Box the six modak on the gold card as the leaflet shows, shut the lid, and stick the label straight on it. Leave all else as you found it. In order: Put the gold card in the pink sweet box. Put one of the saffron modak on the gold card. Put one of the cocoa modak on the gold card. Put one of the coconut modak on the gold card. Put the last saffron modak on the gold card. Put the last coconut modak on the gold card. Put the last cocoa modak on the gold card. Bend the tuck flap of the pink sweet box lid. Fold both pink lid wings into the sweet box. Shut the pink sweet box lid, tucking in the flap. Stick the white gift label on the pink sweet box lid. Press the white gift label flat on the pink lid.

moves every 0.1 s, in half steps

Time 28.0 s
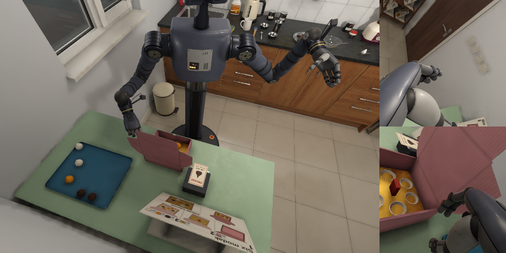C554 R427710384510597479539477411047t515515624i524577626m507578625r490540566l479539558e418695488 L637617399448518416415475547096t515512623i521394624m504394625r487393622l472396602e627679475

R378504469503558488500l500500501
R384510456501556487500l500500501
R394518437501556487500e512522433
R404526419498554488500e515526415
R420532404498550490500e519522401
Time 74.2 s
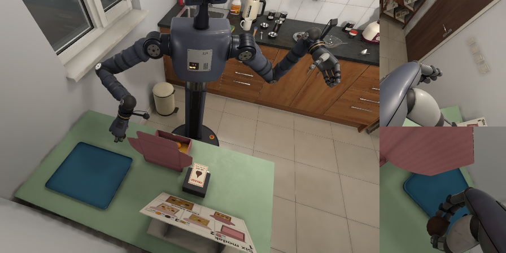C554 R409707383468592525471515405030t514522624i525567626m506567625r490541558l478541552e380661457 L637617399448518416415475547096t515512623i521394624m504394625r487393622l472396602e627679475

R613512547498500506500
R623516512484500497500
R624518486475502491500
R621520472471502487500
R616520468470500485500
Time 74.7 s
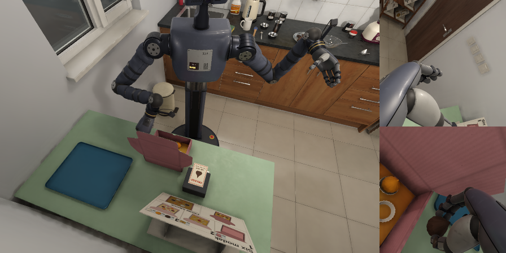C554 R442712382474596506470498404030t514522624i525567626m506567625r490541558l478541552e396682450 L637617399449518416415475547096t515512623i521394624m504394625r487393622l472396602e627679475

R596516474472500488500e560550482
R572512481478500490500e545532487
R537506490
hold
hold
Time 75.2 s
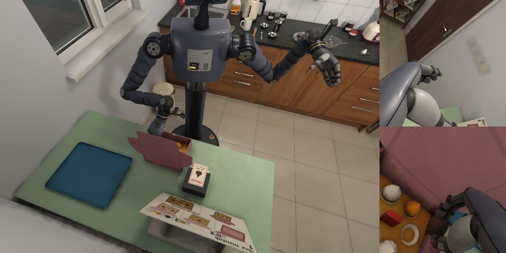C554 R455714378479598494470488405030t514522624i525567626m506567625r490541558l478541552e406691447 L637617399448518416415475547096t515512623i521394624m504394625r487393622l472396602e627679475

hold
hold
hold
R502534501498502499500
R503566499
R500580500
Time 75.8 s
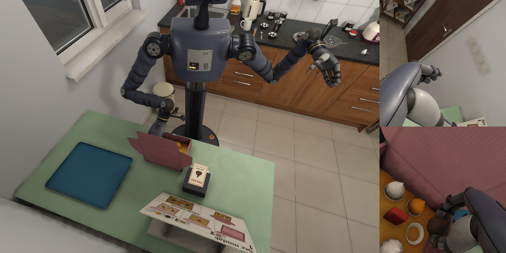C554 R455721378480598494469488406030t514522624i525567626m506567625r490541558l478541552e407692450 L637617399448518416415475547096t515512623i521394624m504394625r487393622l472396602e627679475

R500576500
R500562500
R500544500e499500506
R500522500
hold
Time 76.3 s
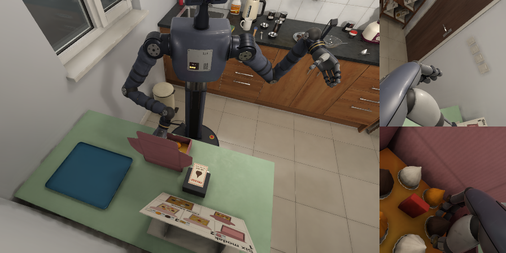C554 R455735378479598494469488406030t514522624i525567626m506567625r490541558l478541552e407692453 L637617399448518416415475547096t515512623i521394624m504394625r487393622l472396602e627679475

R499500502
hold
hold
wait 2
Li501500500r500508501l500501501
Li502500500m501500500r500538496l502520507
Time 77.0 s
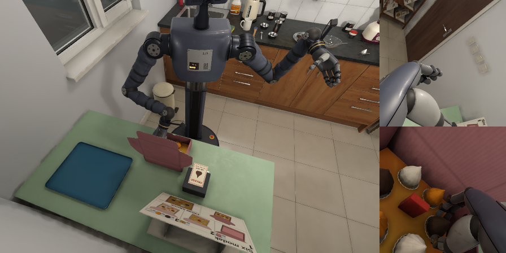C554 R455735378480598494469488406030t514522624i525567626m506567625r490541558l478541552e407692454 L637617399448518416415475547096t515512623i522395624m504394625r487400622l472397603e627679475

Lm502500500r502562471l505552498
Li502500500r503551451l507561471
Lr503523453l505538452
Ll502511465
Ll500499484
